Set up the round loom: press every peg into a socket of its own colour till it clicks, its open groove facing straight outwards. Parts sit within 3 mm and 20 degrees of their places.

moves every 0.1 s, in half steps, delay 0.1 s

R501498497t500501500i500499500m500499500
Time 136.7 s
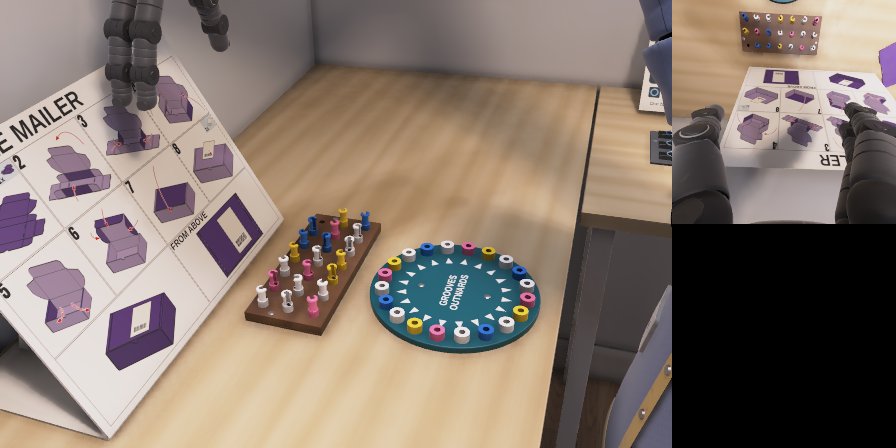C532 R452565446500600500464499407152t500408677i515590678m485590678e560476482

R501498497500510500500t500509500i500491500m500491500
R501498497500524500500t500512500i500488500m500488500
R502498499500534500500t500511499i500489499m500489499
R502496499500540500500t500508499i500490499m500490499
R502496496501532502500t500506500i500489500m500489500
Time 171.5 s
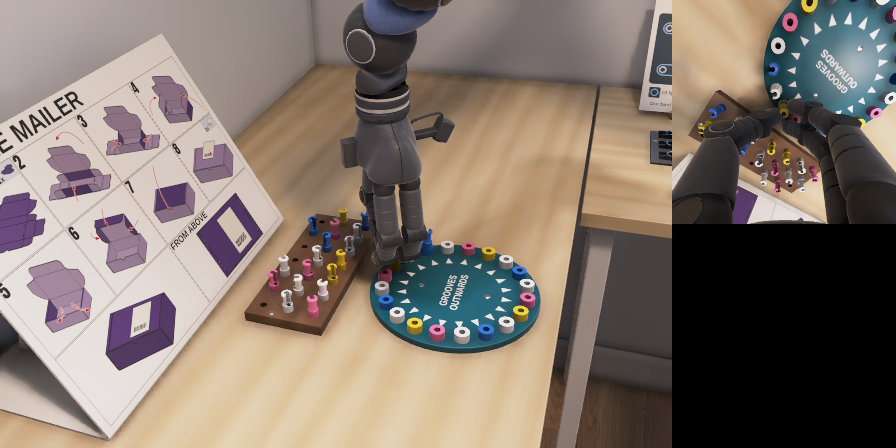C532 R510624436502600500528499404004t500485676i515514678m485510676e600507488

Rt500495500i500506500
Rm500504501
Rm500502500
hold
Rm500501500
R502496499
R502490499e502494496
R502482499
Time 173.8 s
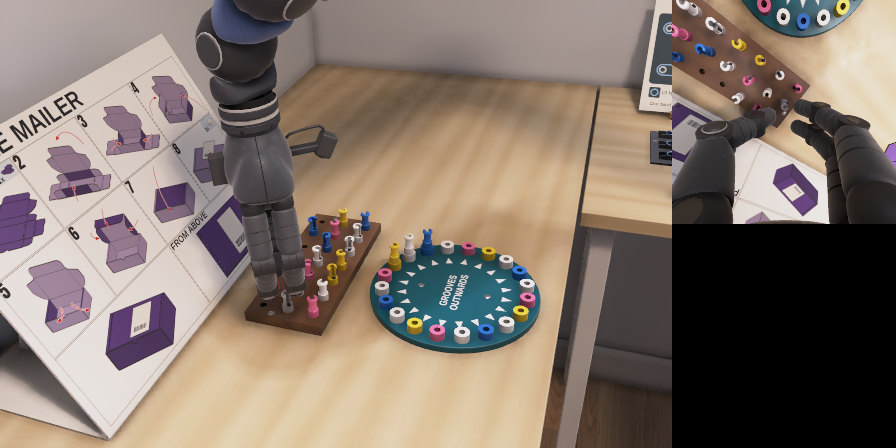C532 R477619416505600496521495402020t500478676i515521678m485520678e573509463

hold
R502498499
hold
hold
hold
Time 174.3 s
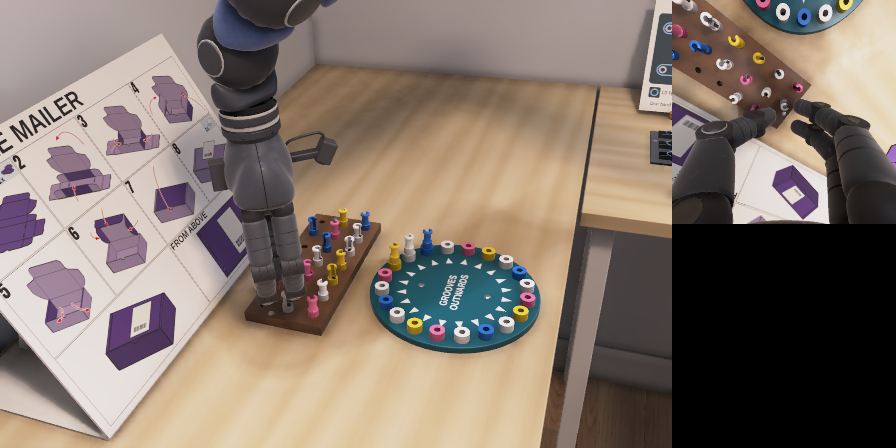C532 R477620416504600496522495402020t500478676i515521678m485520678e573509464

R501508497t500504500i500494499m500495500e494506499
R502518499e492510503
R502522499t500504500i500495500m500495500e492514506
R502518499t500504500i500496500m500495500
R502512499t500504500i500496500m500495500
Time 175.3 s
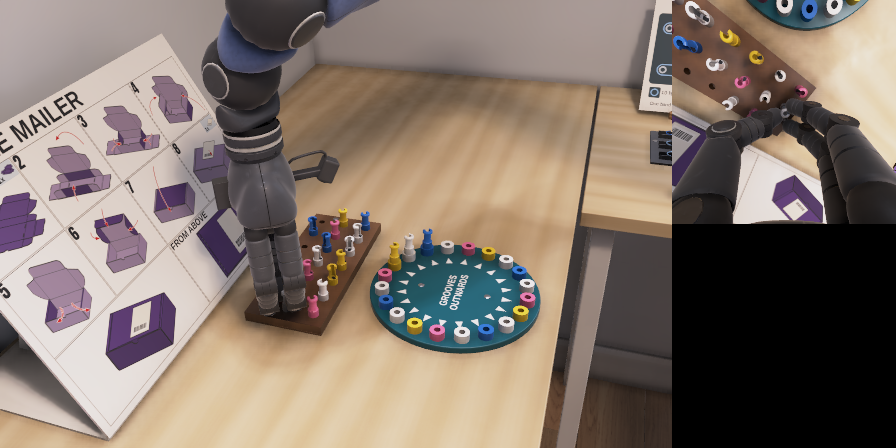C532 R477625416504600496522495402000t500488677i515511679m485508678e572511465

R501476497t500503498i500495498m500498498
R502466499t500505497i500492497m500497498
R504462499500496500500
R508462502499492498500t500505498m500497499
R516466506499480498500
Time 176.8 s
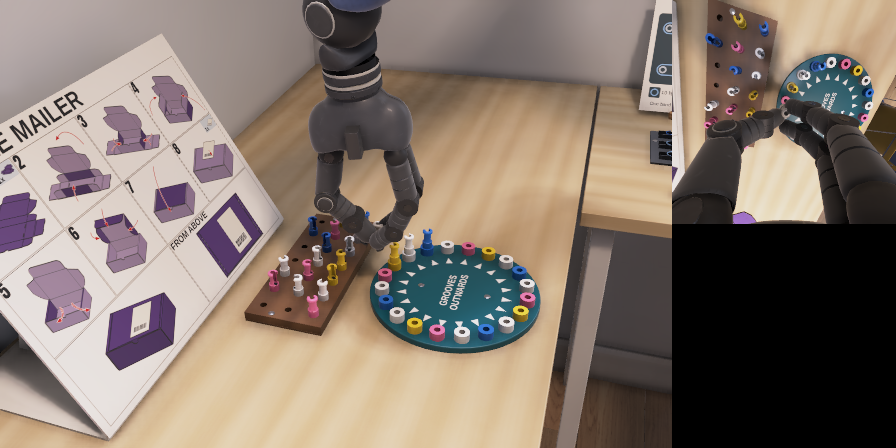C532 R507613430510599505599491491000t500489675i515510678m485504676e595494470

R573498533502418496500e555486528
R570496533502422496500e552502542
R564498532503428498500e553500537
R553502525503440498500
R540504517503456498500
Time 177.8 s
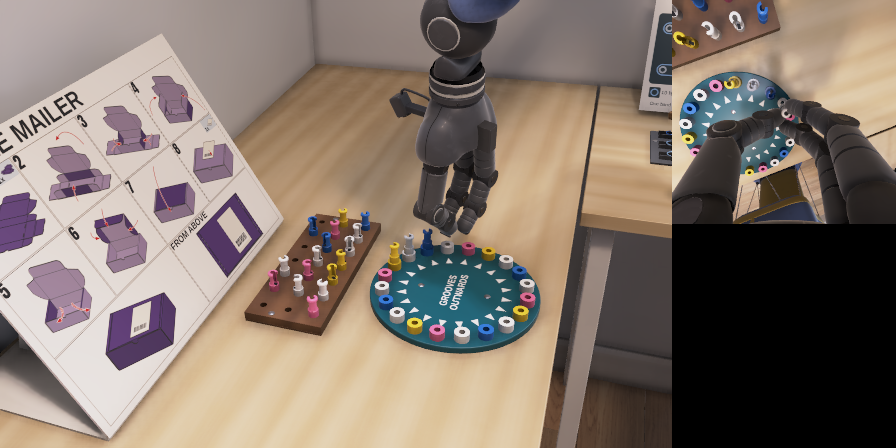C532 R530619442503599515567487573000t500489675i515510678m485504676e615492482

R500506500e491528525
hold
hold
hold
hold
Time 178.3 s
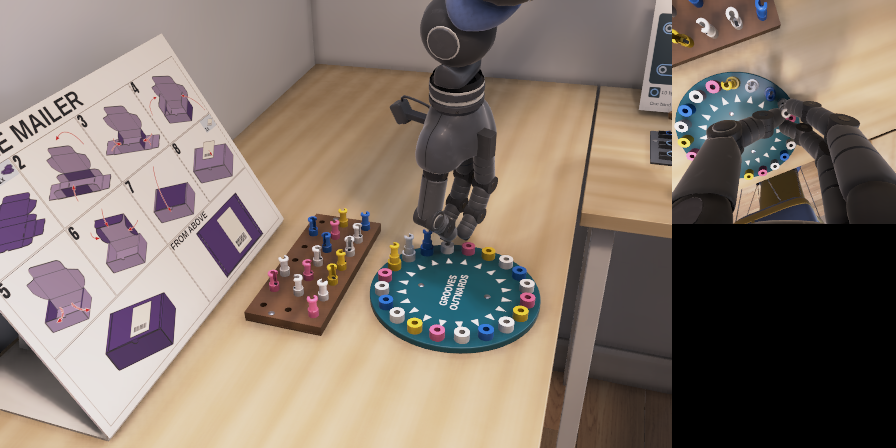C532 R530621443503599515568487572000t500489675i515510678m485504676e613497486

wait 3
R502502499499502503500t500509496i500489495m500496498
R502506499499502506500t500515493i500485493m500491496
R502504499i500484493
R500502500
R500502500501500502500
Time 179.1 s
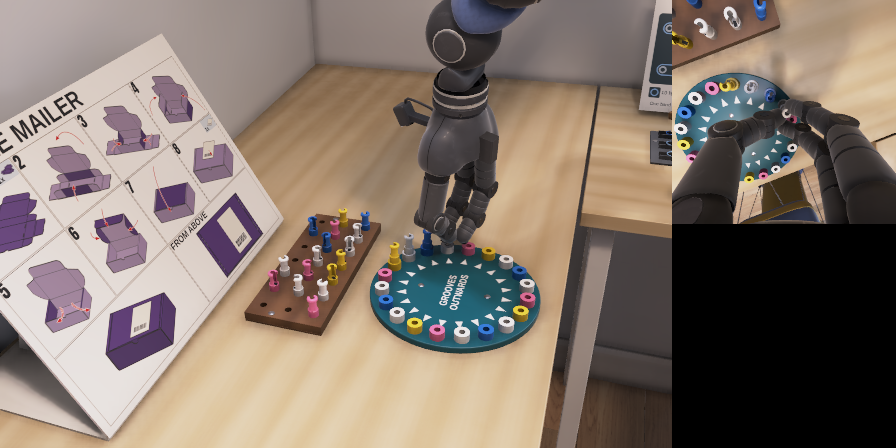C532 R530622443501599515569489572000t500491675i515510677m485502675e614498488

R502504499m500492496
R503510498
R502520499
R502526499
R503530498t500514493i500485494
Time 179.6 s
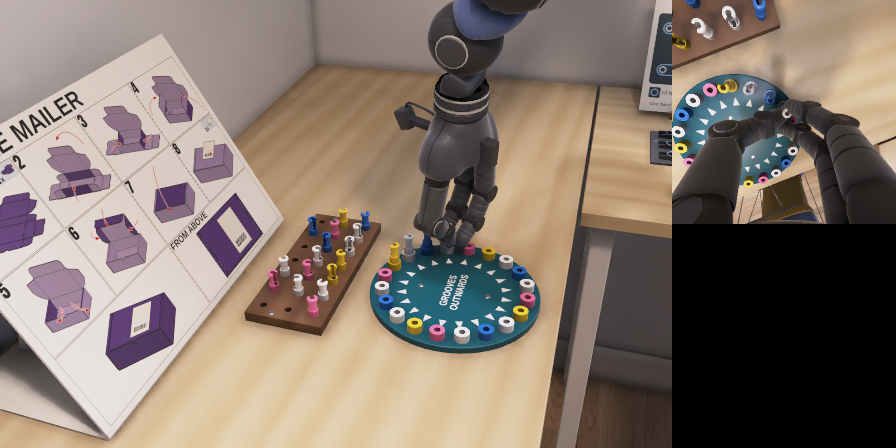C532 R530624443500599515569489572000t500492674i515510677m485502675e614499489

R503526498
hold
R502510499
R502498499
R502496499
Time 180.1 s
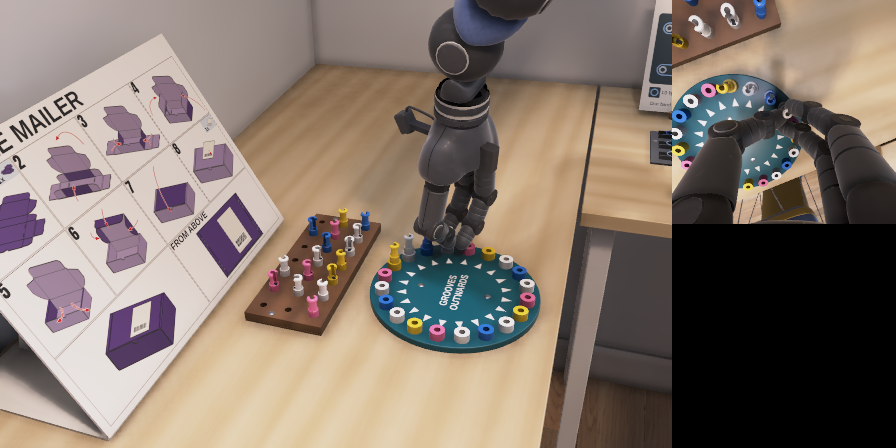C532 R530625443500599516569489572000t500492674i515510677m485502675e613500489

R502496499
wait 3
Rt500508496i500492497m500496498
Rt500501500i500499500m500499500
Rt500499500i500501500m500502500
Rt500497500i500503500m500503500
Rt500496500i500504500m500504500
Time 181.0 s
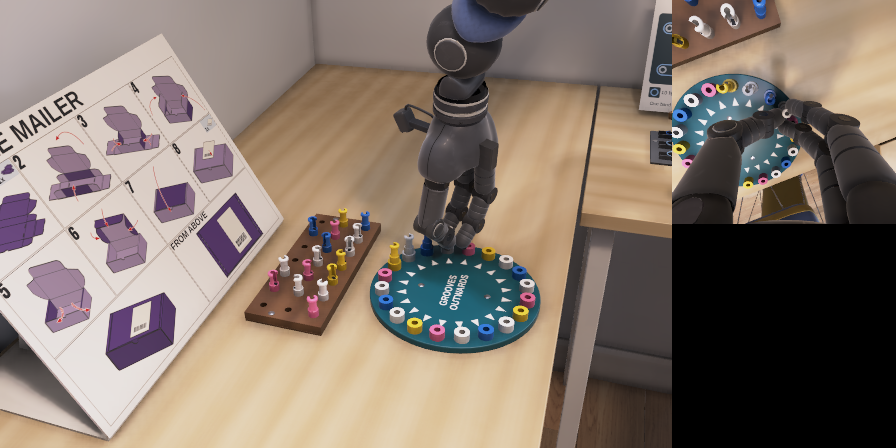C532 R530624443500599515569489572000t500490675i515511678m485503675e613500489

Rt500491500i500508500m500512501
Rt500489501i500510500m500514502
Rt500493501i500507500m500512502
Ri500503500m500507502
Rt500499501m500504501
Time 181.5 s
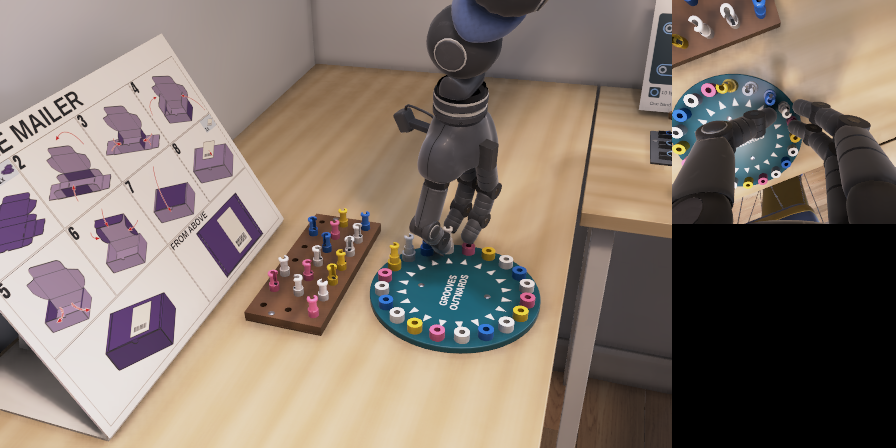C532 R530625443500599515569489572018t500479676i515521678m485518677e613500489

hold
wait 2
R501494497
R501486497
R501476497
R501470497500502500500e510488493
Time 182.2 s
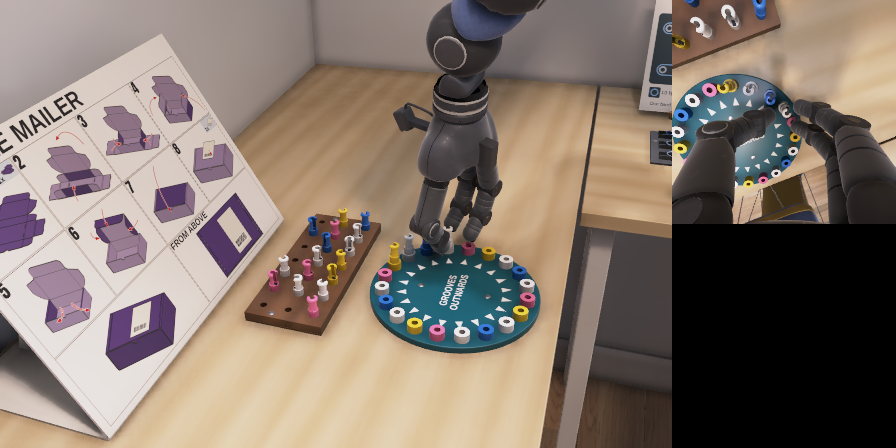C532 R530623443500599515569489572021t500478677i515521678m485521678e614499489

R498468497500504500500e508486490
R486470493500514500500
R473476489500528500500
R457486483498544501500
R441492477498560501500
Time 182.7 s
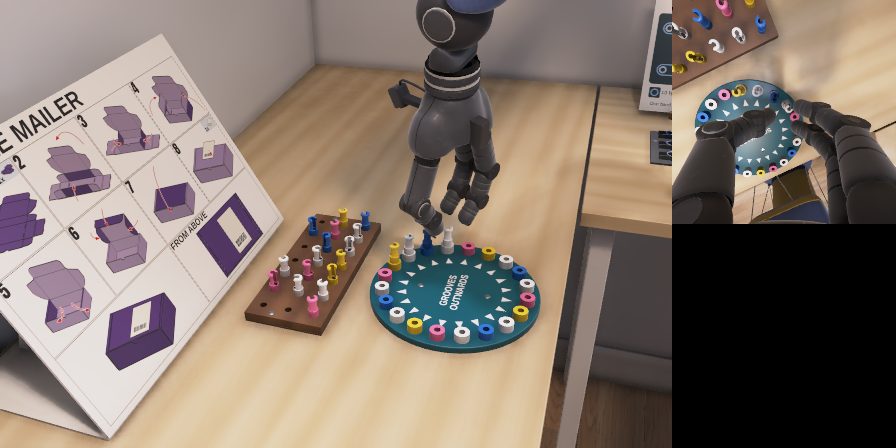C532 R527616442502599514577489563021t500478677i515521678m485521678e613496485

R430496474497572499500e428518471
R425498473498580501500e426522472
R424496476499582503500e431530479
R424498476498580504500e442522474
R425498478498580504500e451512466
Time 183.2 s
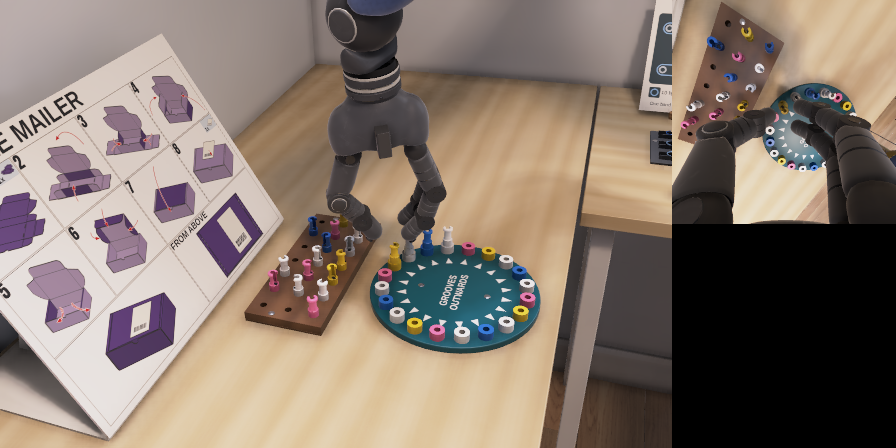C532 R508615436509599508600490501021t500478677i515521678m485521678e595501478

R425496478499582506500e449520474
R427496477501582504500
R428498478501580504500e453530483
R430500482501578504500e462518475
R433496479501576504500e461524480
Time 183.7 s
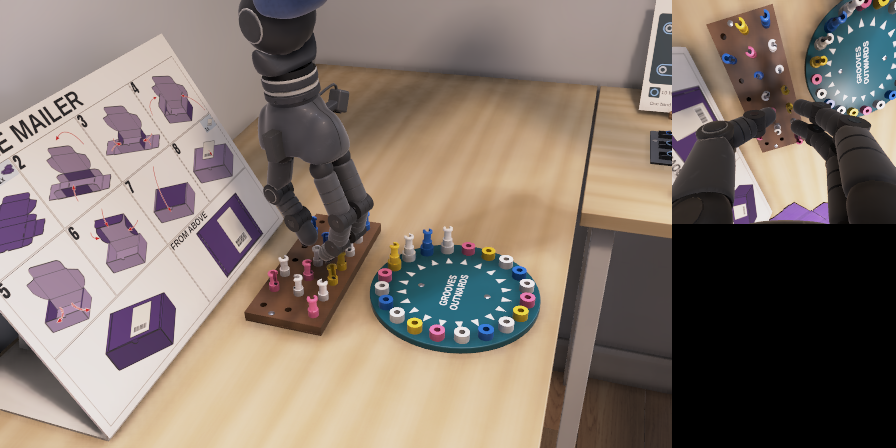C532 R487616430510600499572492431021t500478677i515521678m485521678e581506470

R445498482501568504500e464532493
R458502487501552504500
R473508492502534503500
R486518493501518502500
R494520494501508502500
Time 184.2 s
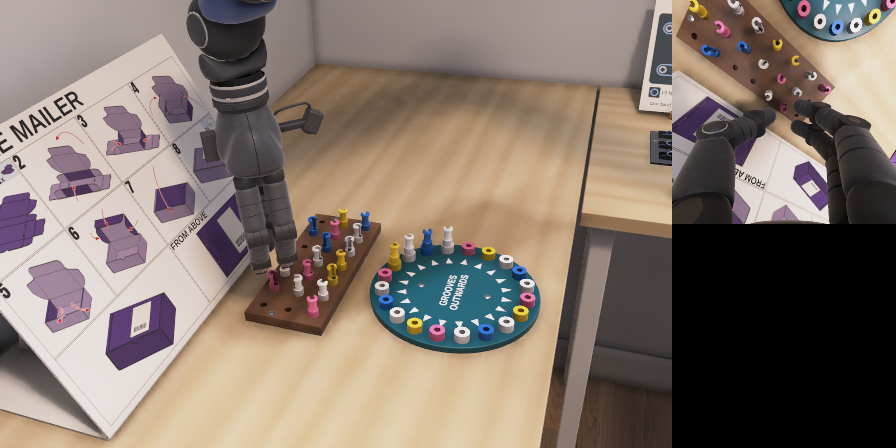C532 R473617426506600495525494403021t500478677i515521678m485521678e573512466

R499512498
R502502499
hold
R501498497
hold
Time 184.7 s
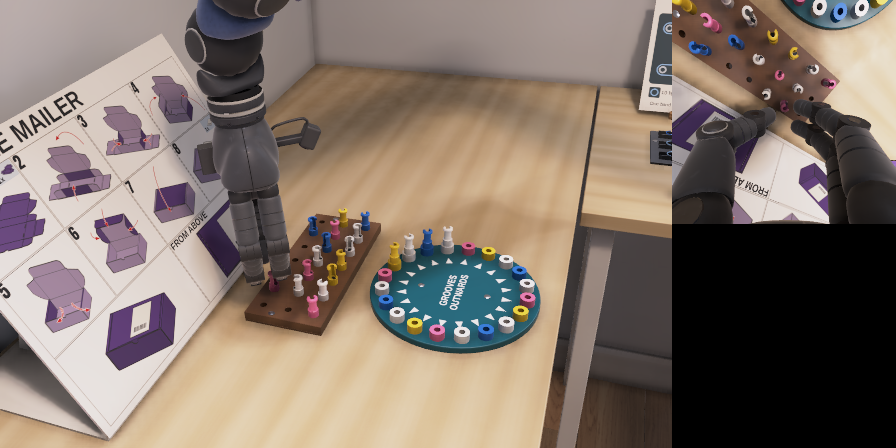C532 R472620426505600496521495402021t500478677i515521678m485521678e571515467

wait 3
R502504499t500504500i500496500m500496500
R502512499t500505500m500495500
R502518499t500505500i500495500
R501518497t500505500i500495500m500495500
R501512497t500505500i500495500m500495500
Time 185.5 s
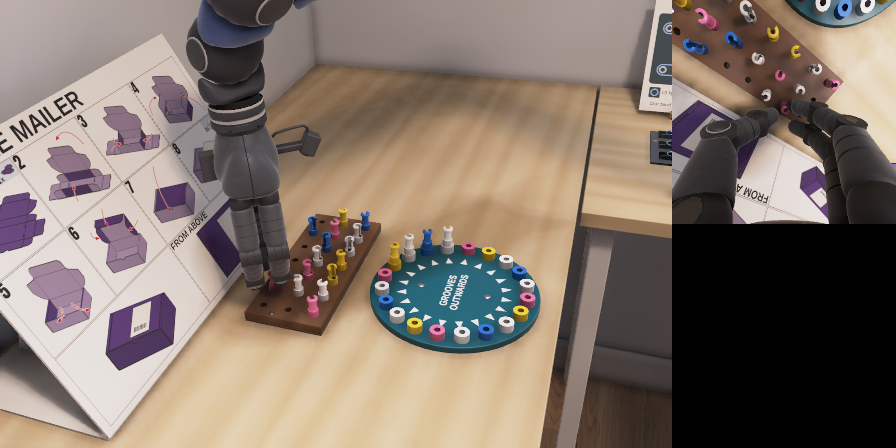C532 R472623426505600496521495402012t500482677i515517678m485517678e571516468

R502506496t500505500i500495500m500495500
Rt500505500i500495500m500495500
R502498499t500505500i500495500m500495500
R502494499t500501500i500499500m500499500
R501488497t500503498i500497498m500499499
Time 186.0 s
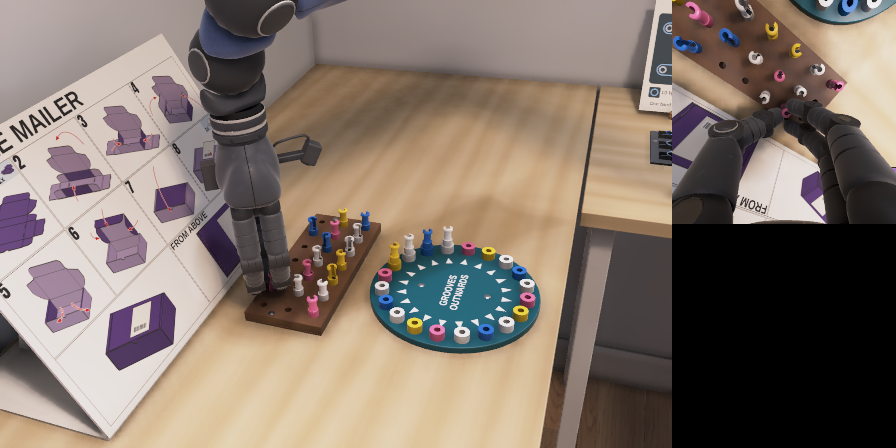C532 R472625426505600496521495402000t500489677i515512679m485510678e570517469

R501476497t500506497i500495497m500497498
R502466499t500507496i500494497m500496498
R504462499500496500500t500506497
R510462501500492500500i500493498
R524464503500480500500m500498499e519474497
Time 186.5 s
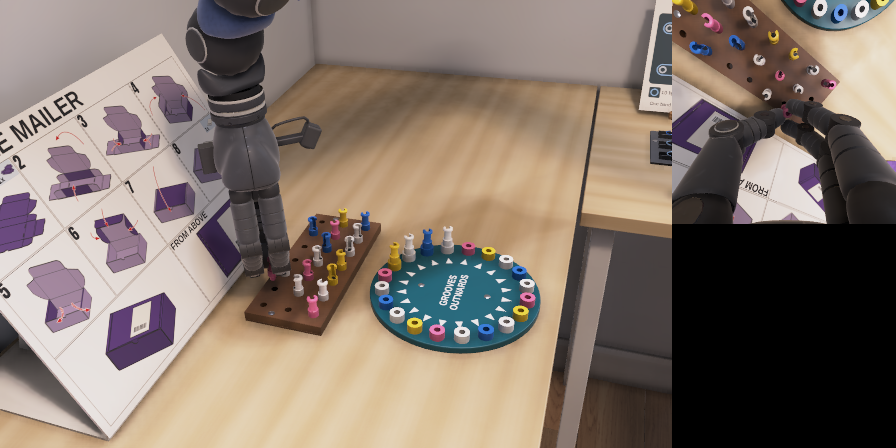C532 R473619426505600495523495403000t500491675i515512678m485506676e572514468

R542472508499466498500e529470505
R563480511498450497500t500505498i500493497e540468514
R579490515498436497500e549468520
R590494520499428496500e555466521
R595496521499422496500e558466519
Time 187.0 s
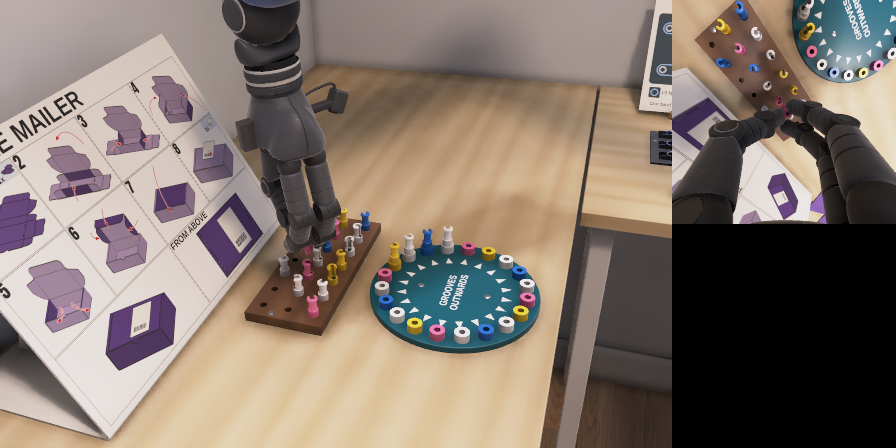C532 R486613429507600497557493418000t500491676i515511678m485506676e583505471

R597496520499422496500e560464515
R600498520500422493500e562464514
R598498521501422494500e563466511
R598498521501422494500e568468512
R598496521501424494500e569470514
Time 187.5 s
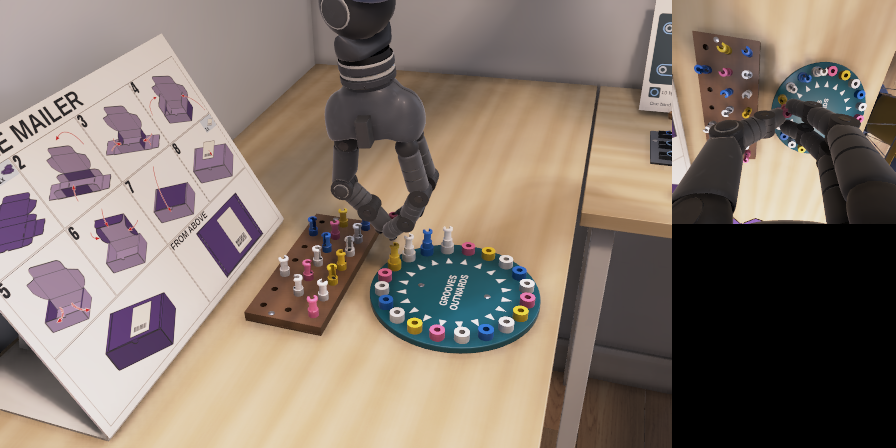C532 R512613436511599504597490478000t500491676i515511678m485506676e601495476

R593498520502430496500e564478517
R572502515502444496500e545506535
R553506511502458496500e524522539
R530518506501474497500
R516526502501488497500
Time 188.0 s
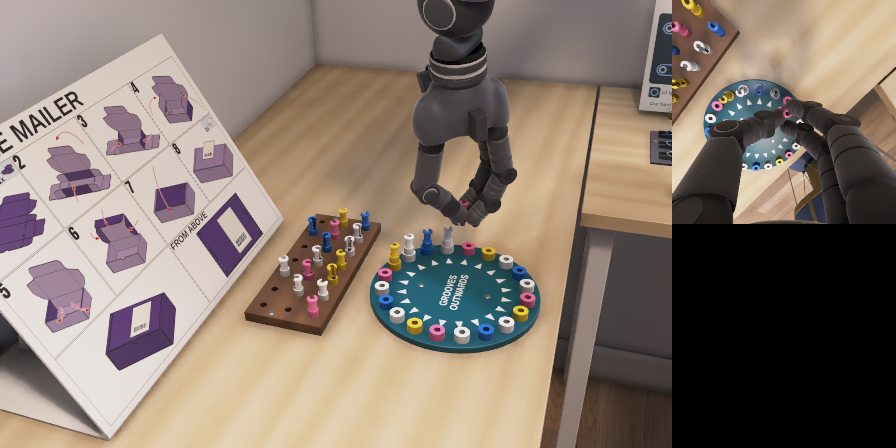C532 R534614441509599512593488536000t500491676i515511678m485506676e617492483

R506526498502496499500
R501522497
R502514499
R502506499
hold
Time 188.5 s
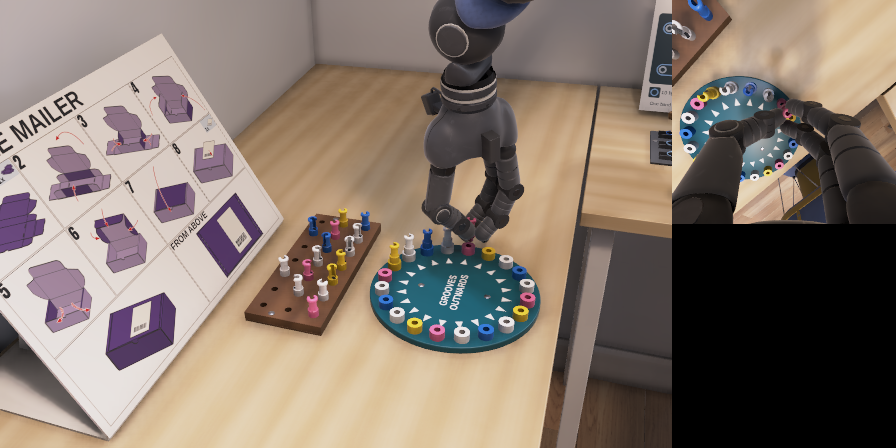C532 R536621442509599513590487541000t500491676i515511678m485506676e615495486

R501498497
hold
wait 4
R501500497t500509496i500488495m500495498
R501500497501498502500t500515493i500484493m500491496
R498500497502498503500m500491496
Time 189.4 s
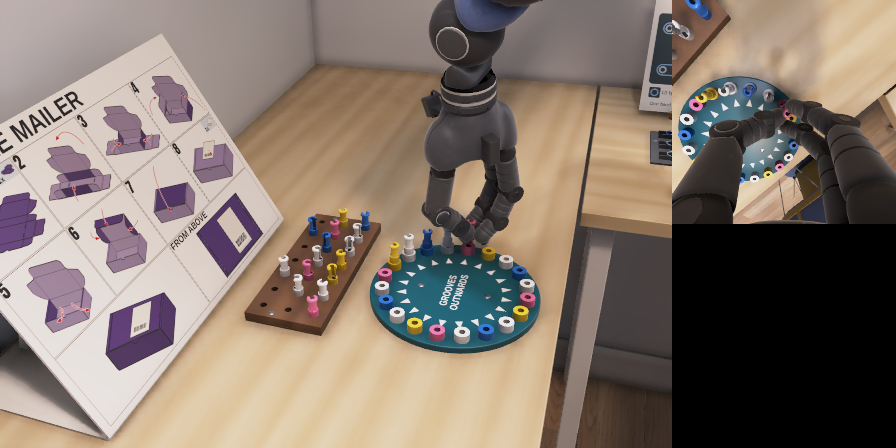C532 R536622441508599513590487541000t500491676i515511678m485504676e615496486

R498500497t500515493i500484493
R501500497501500502500i500483492m500492496
R501500497
R501502497
R502504499
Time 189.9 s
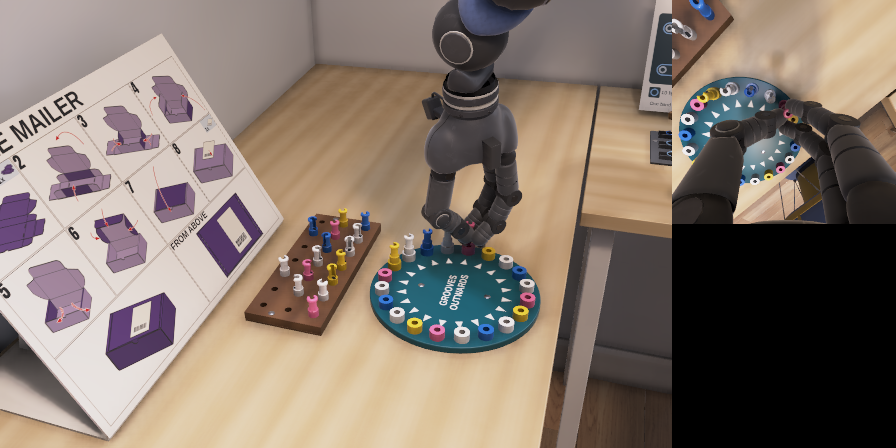C532 R535622441507599514590488541000t500492675i515511678m485503675e615496486

R502510499
R502518499
R502524499e489510505
R502526499
R503520498t500516492i500485495
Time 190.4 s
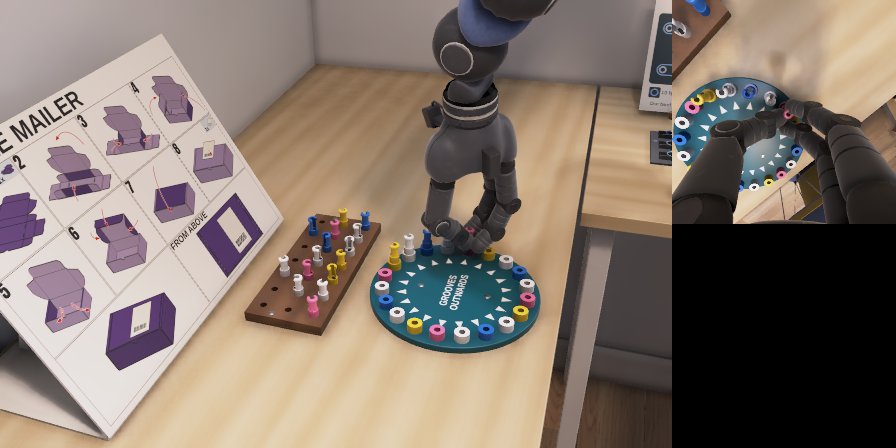C532 R535625441506599514590488541000t500493675i515511677m485503675e614497486

hold
R502508499
R502496499
R502494499
hold
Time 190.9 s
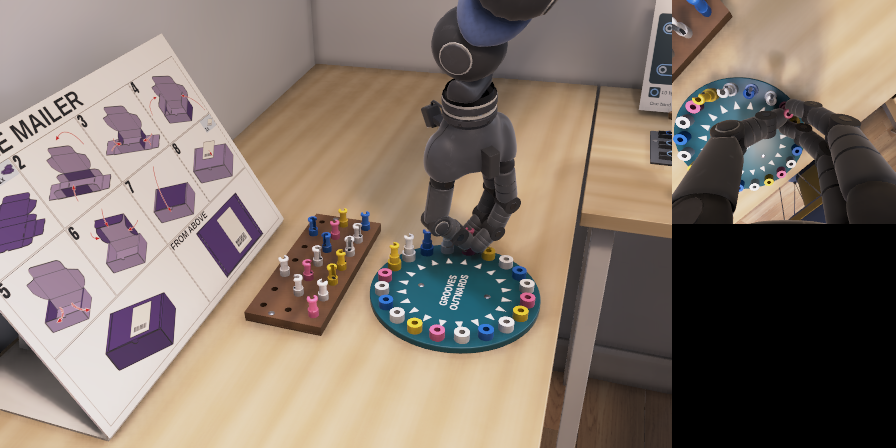C532 R535624441507599514590488541000t500493675i515511678m485503675e613496486

hold
hold
R502496499
hold
hold
Rt500512494i500488495m500494497
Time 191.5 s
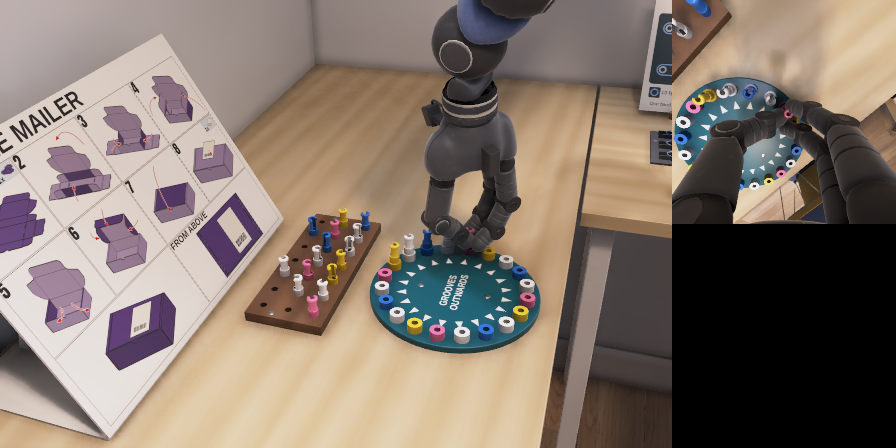C532 R535624441507599514590488541000t500493675i515511678m485503675e614496486

Rt500504498i500496498m500498499
Rt500499500i500501500m500501500
Rt500498500i500502500m500502500
Rt500497500i500503500m500503500
R501498497t500496500i500504500m500504500
Rt500488501i500510500m500513502
Ri500511500m500513502
Ri500505500m500511502
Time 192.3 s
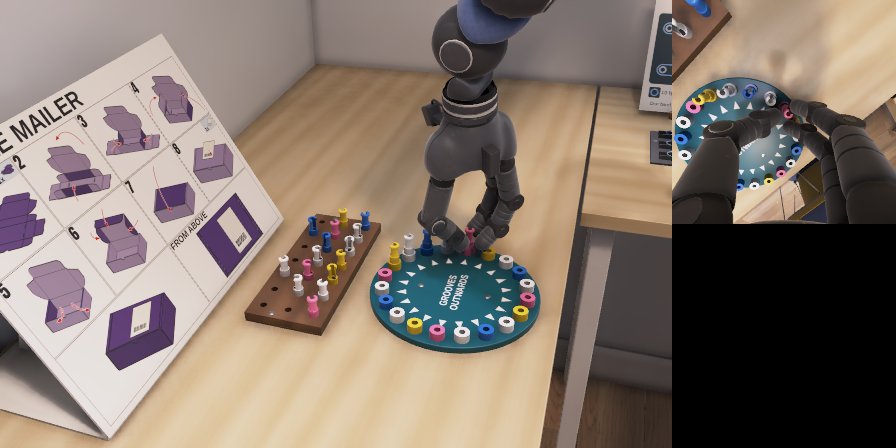C532 R535624441507599514590488541011t500483676i515519678m485512676e614496486

hold
Ri500498500
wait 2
R501494497
R501490497
R502482499
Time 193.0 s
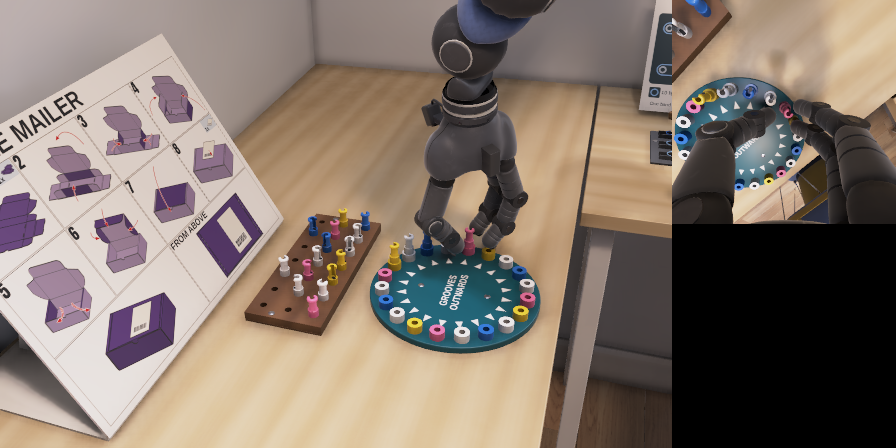C532 R535624441507599514590488541020t500478677i515521678m485520678e614496486

R501474497
R498468497
R489468495500504500500
R467474490498510501500e486494483
R443480487498514501500
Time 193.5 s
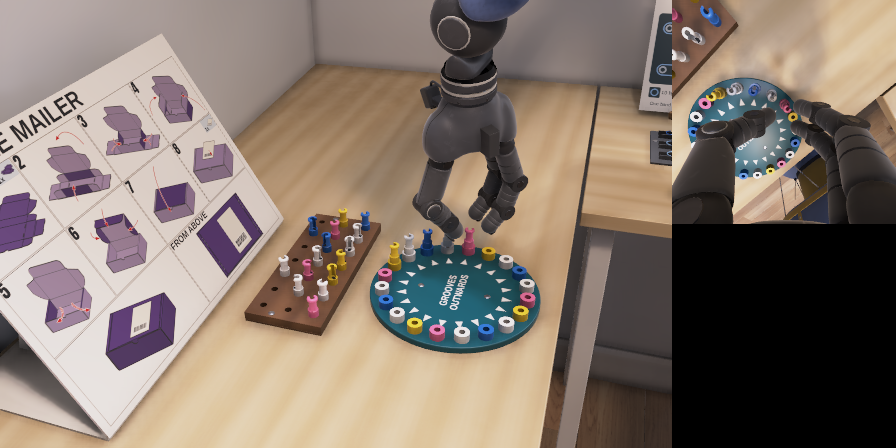C532 R534618441507599513591488540020t500478677i515521678m485520678e616494485

R417488480497522502500
R396494478495528503500
R389498478493532504500e422524473
R391498476494530506500e426524472
R409500479496526505500e437526477
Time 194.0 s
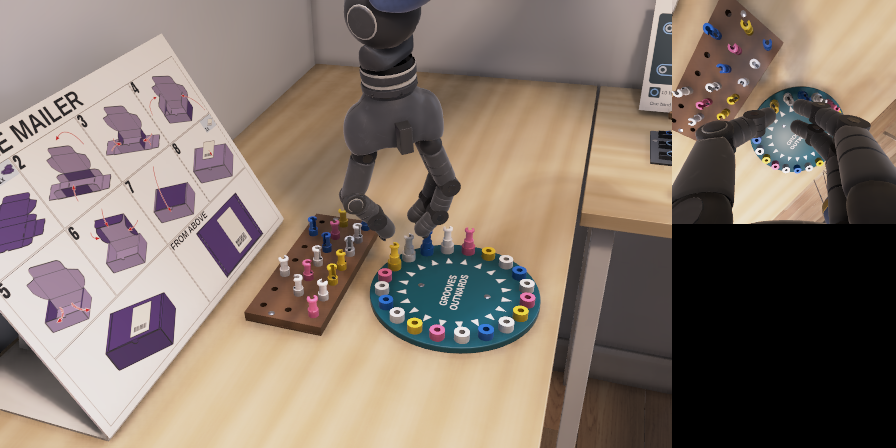C532 R511615437508599508598491520020t500478677i515521678m485520678e600496477

R435506485496518505500e454526485
R461512492499510506500
R482520495499506503500
R495514496
R498506497
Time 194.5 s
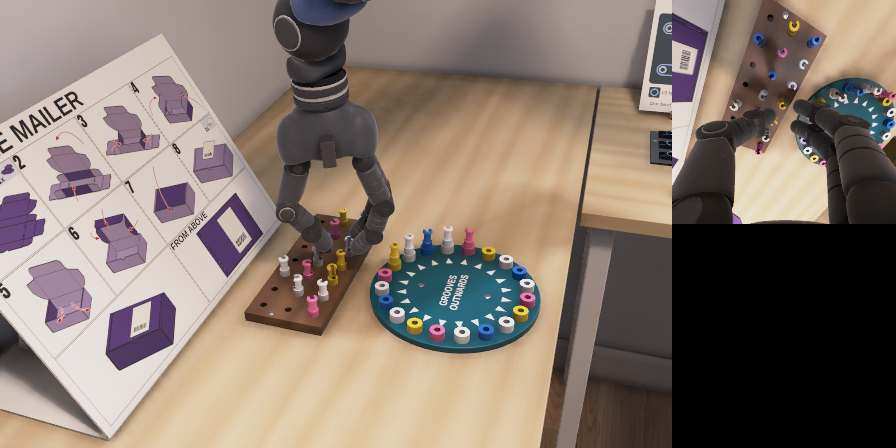C532 R495618433506600504600494505020t500478677i515521678m485520678e588502472

R501500497
hold
hold
R502508499t500504500i500496500m500497500
R502518499t500505500i500495500m500496500
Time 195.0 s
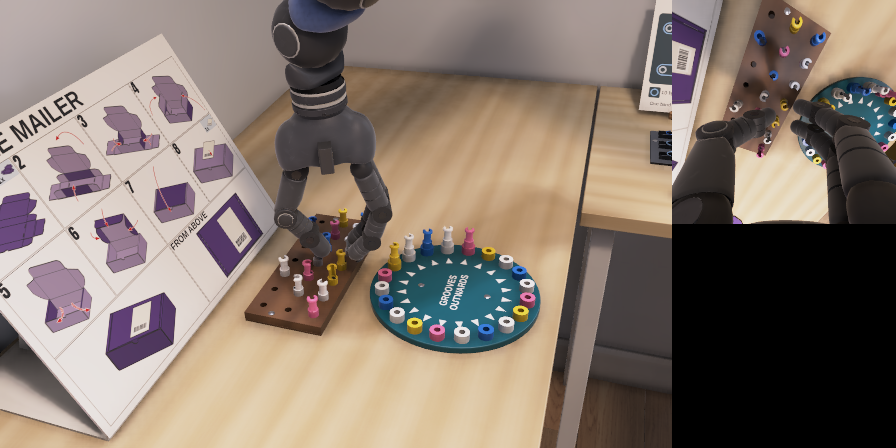C532 R494620433506600504600494504020t500478677i515521678m485520678e588502473

R500522500t500505500i500495500m500496500
R502518499t500505500i500495500m500496500
R503512498t500505500i500495500m500496500
R502506499t500505500i500495500m500496500
Rt500505500i500494500m500496500
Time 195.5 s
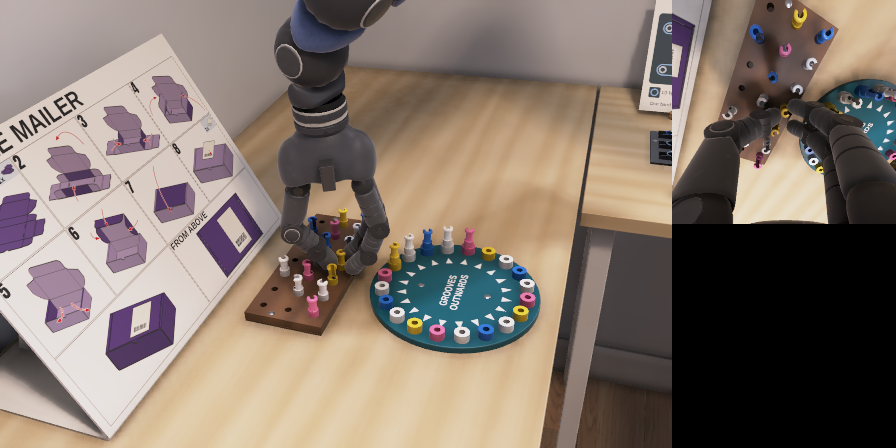C532 R494625434506600504600494504005t500486677i515513678m485514678e586505474

R501498497t500505500i500494500m500496500
R501494497t500499500i500499499m500496500
R501488497i500500499m500496500
R502476499t500504499i500496499m500500499
R503466498t500508498i500494499m500499499
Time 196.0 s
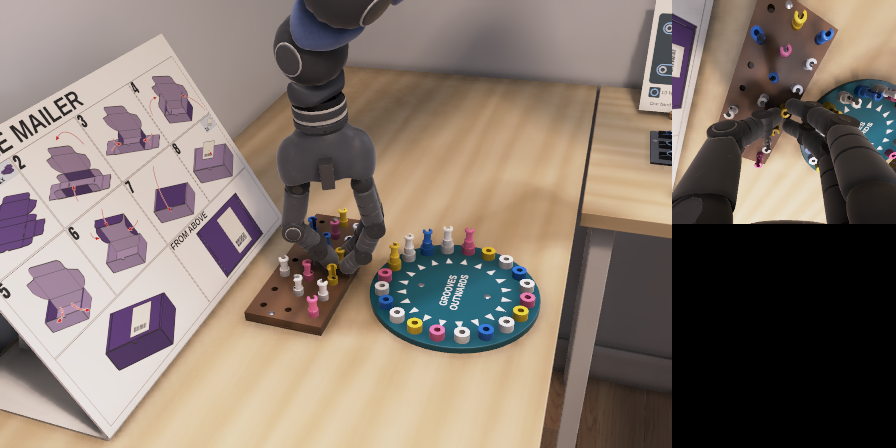C532 R494624434506600504600494504000t500487677i515511678m485509678e586505474

R508462497t500510496i500492497m500497498
R516462499i500491496
R537466502502496499500t500507497i500490496m500497499e528478503
R564472506503494498500e544474512
R595480509504492495500e559478528
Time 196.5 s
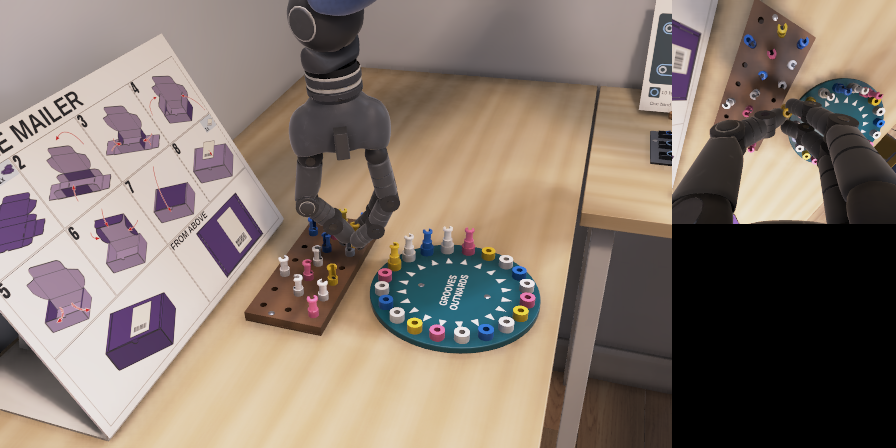C532 R500615434506600504600494506000t500491676i515511679m485506676e592500474

R618488511503488493500e571484539
R629496510504488492500e577486540
R629498510504488492500e575490537
R605502507503490493500e559494531
R578506506503492493500
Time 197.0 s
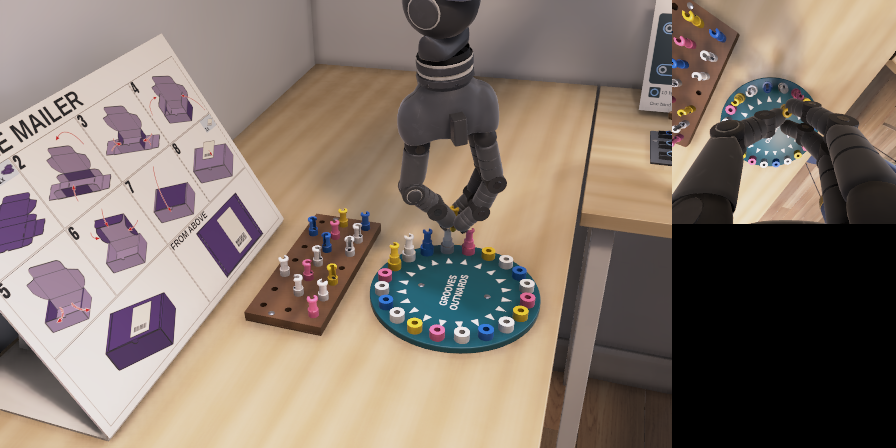C532 R532613437509599509598489516000t500491676i515511679m485506676e613495483

R545518503
R522526500
R509526499
R503520498
R501512497
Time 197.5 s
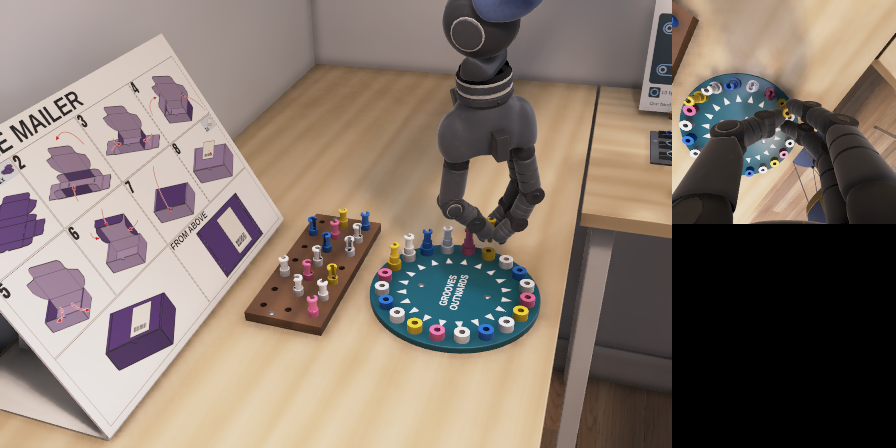C532 R541619438511599510597487519000t500491676i515511679m485506676e617496488

R501506497
R501502497
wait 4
R502498499
hold
hold
hold
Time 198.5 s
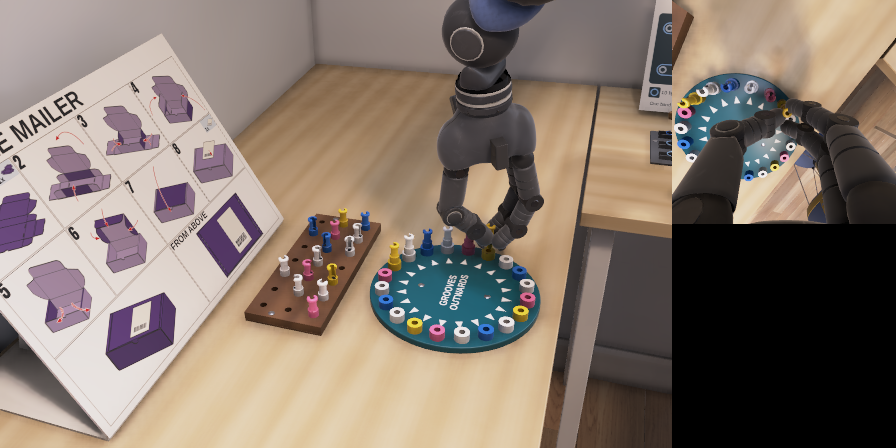C532 R541621438512599510597487519000t500491676i515511679m485506676e616498489

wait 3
R499500496504504502500t500511495i500486494m500495498
R498502494508506504500t500517492i500481492m500491496
R499502496505504504500m500491496
Ri500480491
R502502499501502502500t500516492
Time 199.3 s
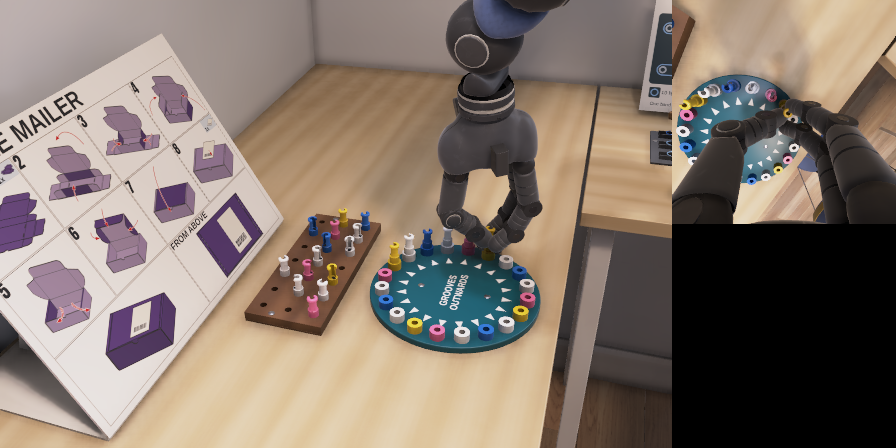C532 R541622438510599513598488515000t500492676i515511679m485504675e615497488

R502504499
R501510497
R502518499
R502524499e491512504
R502528499t500517491i500482492
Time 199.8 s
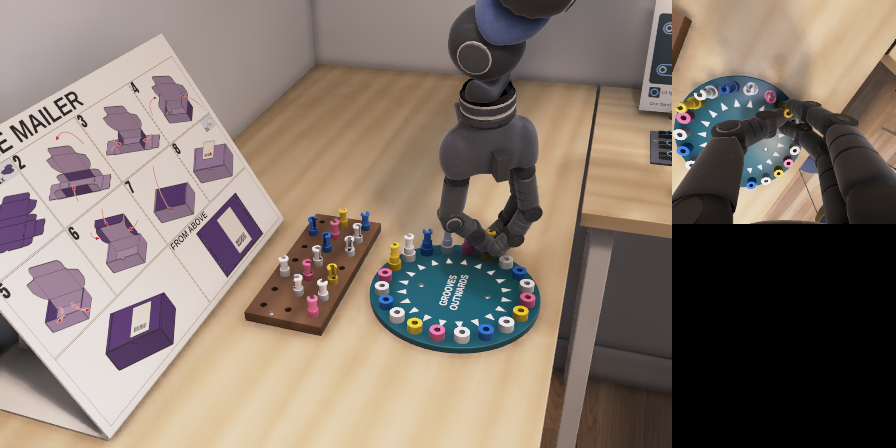C532 R541624438509599514598489514000t500493675i515511679m485504675e614498488

R502522499
hold
R503508498
R503496498
R502494499
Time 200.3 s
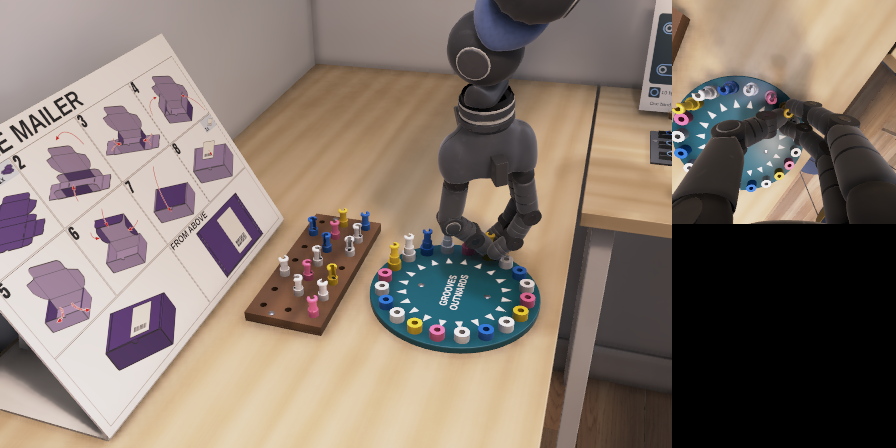C532 R541625438510599514598488514000t500493675i515511678m485504675e613498487

hold
R501494497
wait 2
Rt500513494i500486495m500494498
Rt500504498i500495498m500498499
Rt500499500i500501500m500501500
Rt500498500i500502500m500502500
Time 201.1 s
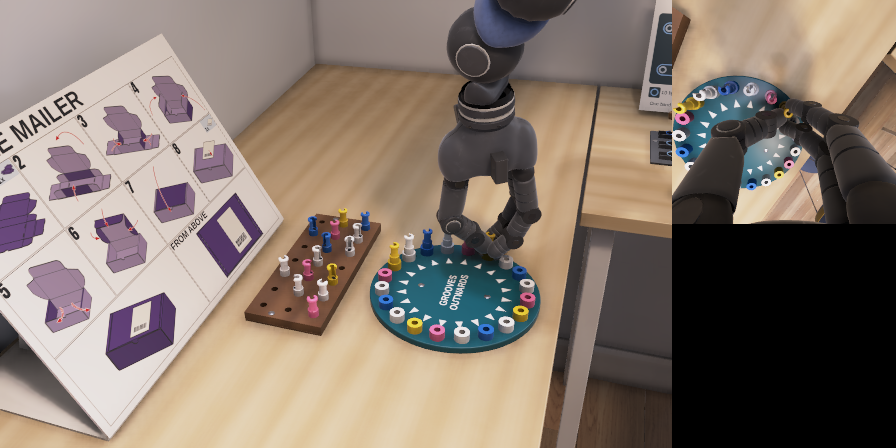C532 R541624438509599513598489515000t500492676i515512679m485504676e614498488

Rt500497500i500503500m500504500
Rt500496499i500504499m500505500
R503498498t500488500i500510499m500512501
Ri500510499m500512502
R501498497t500492501i500506499m500510502
Ri500501500
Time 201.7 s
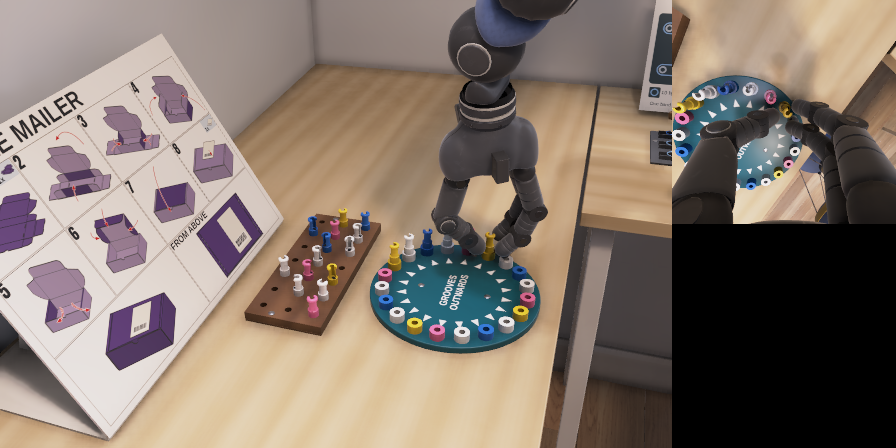C532 R541624438509599513598489515015t500481676i515521678m485515676e615498488

Ri500498500m500503501
hold
hold
R502496499
R502492499
R501482497
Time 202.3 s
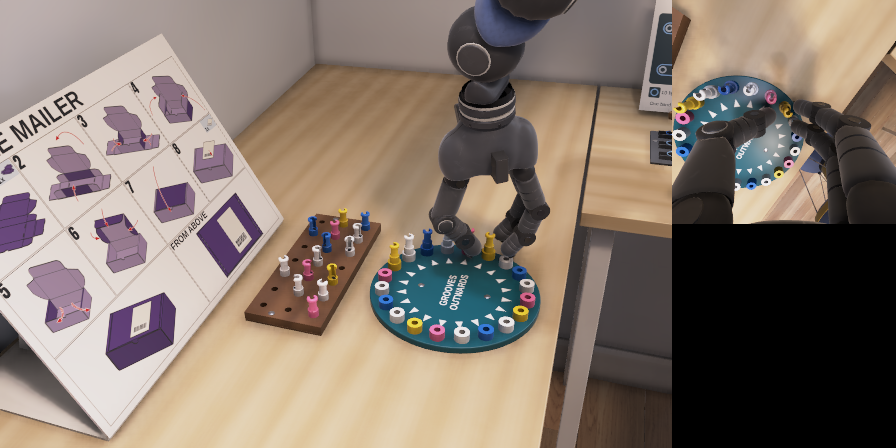C532 R541624438509599513598489515020t500478676i515521678m485520678e615498488

R501472497
R497468499
R488468501e506488491
R468474507497498499500e495492489
R446480512496496501500
